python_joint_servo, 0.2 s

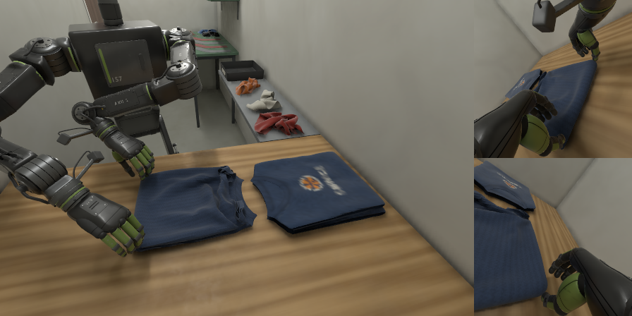R joints 70 39 -77 77 80 -38 -7, 630 -143 63, 15 13 -98, 74 64 20, 36, tips 15 21 124, 21 72 125, 4 72 125, -12 73 122, -28 75 109. L joints 84 -14 -105 91 52 -115 138, 411 -84 64, 18 13 -98, -80 -56 -22, 36, tips 15 -21 125, 21 -72 126, 4 -72 125, -13 -72 121, -28 -75 109. Torso joints 361. Base. Camera 1016 -77 547, -68 39 -62, 49 87 2
right.servo_j([1.226, 0.683, -1.345, 1.344, 1.404, -0.668, -0.124])
right.gripper.move(0.036)
right.move_thumb(0.015, 0.021, 0.124)
right.move_index(0.021, 0.072, 0.125)
right.move_middle(0.004, 0.072, 0.125)
right.move_ring(-0.012, 0.073, 0.122)
right.move_little(-0.028, 0.075, 0.109)
left.servo_j([1.468, -0.239, -1.832, 1.585, 0.907, -2.011, 2.404])
left.gripper.move(0.036)
left.move_thumb(0.015, -0.021, 0.125)
left.move_index(0.021, -0.072, 0.126)
left.move_middle(0.004, -0.072, 0.125)
left.move_ring(-0.013, -0.072, 0.121)
left.move_little(-0.028, -0.075, 0.109)
torso.move(0.361)
base.move(0.000, 0.000, 0.000)

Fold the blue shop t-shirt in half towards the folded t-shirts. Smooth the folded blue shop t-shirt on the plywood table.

right.servo_j([1.199, 0.674, -1.353, 1.334, 1.389, -0.638, -0.126])
right.move_middle(0.005, 0.072, 0.125)
right.move_ring(-0.013, 0.072, 0.121)
left.servo_j([1.411, -0.235, -1.842, 1.574, 0.852, -2.014, 2.402])
